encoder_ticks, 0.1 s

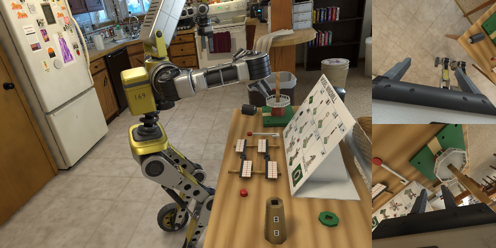R joints 98 26 -97 105 -115 91 -47, 501 -97 170, 49 -20 -85, 73 63 27, 36. L joints -16 128 30 99 128 -93 26, 384 339 338, 0 0 -100, 0 -100 0, 110. Torso joints 347. Base. Camera -102 -1128 624, 17 88 -43, 95 -26 -16
3159,2341,940,3247,734,3081,1513,36,1868,3506,2392,3177,3501,992,2340,110,347,0,0,2048

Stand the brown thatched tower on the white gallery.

3152,2472,956,3365,736,3080,1593,38,1869,3507,2392,3177,3501,992,2341,110,347,0,0,2048
